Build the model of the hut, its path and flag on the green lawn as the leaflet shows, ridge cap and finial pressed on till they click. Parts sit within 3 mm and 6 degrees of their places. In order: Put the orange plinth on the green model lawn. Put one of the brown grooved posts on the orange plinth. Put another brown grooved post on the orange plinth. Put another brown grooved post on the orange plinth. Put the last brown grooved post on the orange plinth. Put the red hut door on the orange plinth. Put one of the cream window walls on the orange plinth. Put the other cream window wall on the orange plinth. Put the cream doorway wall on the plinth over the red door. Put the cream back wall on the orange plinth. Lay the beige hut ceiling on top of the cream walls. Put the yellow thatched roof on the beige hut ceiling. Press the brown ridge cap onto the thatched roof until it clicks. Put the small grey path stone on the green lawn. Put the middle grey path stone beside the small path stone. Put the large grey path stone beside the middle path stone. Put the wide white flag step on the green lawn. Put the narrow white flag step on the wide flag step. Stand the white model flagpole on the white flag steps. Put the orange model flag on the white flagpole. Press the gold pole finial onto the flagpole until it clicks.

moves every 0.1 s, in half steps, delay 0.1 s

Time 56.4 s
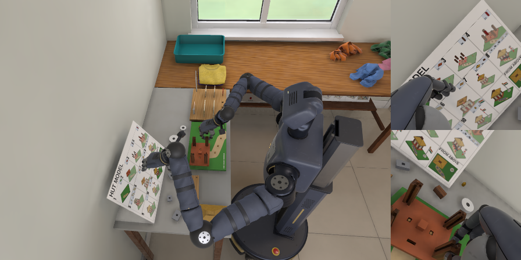C550 R506771461501600500401501513006t515531624i516558625m507545563r489542556l478542551e567729531 L452735394500600500594500467096t515512623i521394624m504394625r487393622l472396602e499728320

hold
hold
R500502500
hold
Rt502511497i502490497
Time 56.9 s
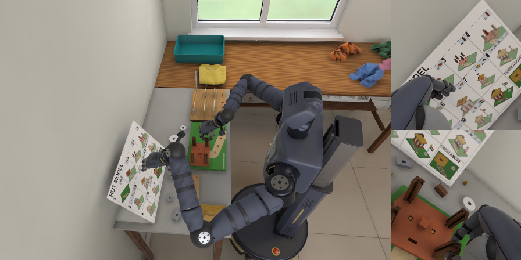C550 R506773461501600500401501513007t515531624i516559626m507545563r489542556l478542551e567731531 L452735394500600500594500467096t515512623i521394624m504394625r487393622l472396602e499728320

Rt501504499i501497499
Rt500499500i500501500
Rt500498500i500502500
Rt500497500i499503500
Rt500496500i499504500
Rt500495500i499507500m500498503r500500503l500499504
Rt500499500m500497505r500499504l500499503
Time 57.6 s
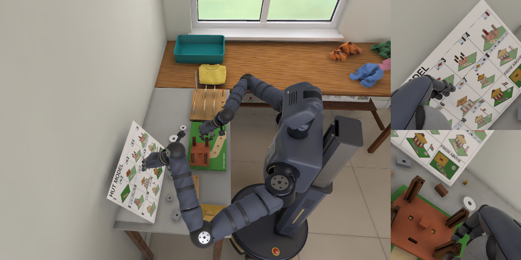C550 R506773462501600500401501513012t515527624i515563626m507545563r489542556l478542551e567731531 L452735394500600500594500467096t515512623i521394624m504394625r487393622l472396602e499728320

Rm499499507r500498507l501498505
Rt500501500m499500504r500500504l500500503
R500496500m500500503r500500504l500501503
R501482499m500500502l500500502
